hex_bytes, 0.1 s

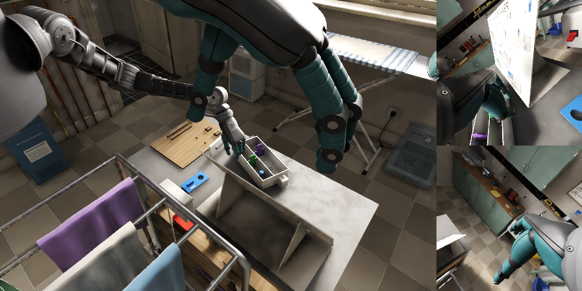R 30 143 181, 0 100 0, 93 0 -37, 96, tips 15 -12 123, 21 106 124, 4 106 125, -13 107 122. L 31 696 697, 2 100 -5, -58 5 81, 13, tips 15 -27 124, 15 -66 125, 6 -43 74, -10 -41 65. Base. Camera 806, -2 68 73, 100 3 0

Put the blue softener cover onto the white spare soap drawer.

80080080080080080000080080080080080080080080080080080080092B8A07FD80F7E4789DD1800800800800800800800800800800800800800800800
